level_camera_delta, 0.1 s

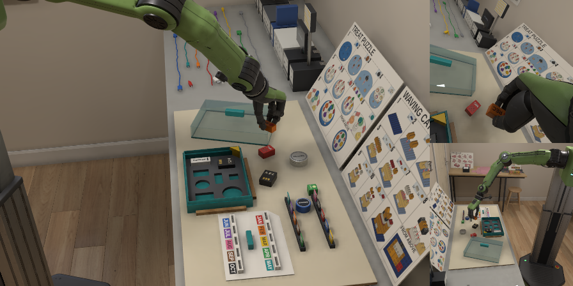R 101 812 1307, 0 100 0, 71 0 71, 15, tips 16 32 125, 24 61 125, 7 62 125, -10 43 56. Base. Camera 1789, -3 55 83, 100 5 0

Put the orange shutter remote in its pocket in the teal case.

R470531487502517500485t502515496i499492498m500494498r500500500 B500500500
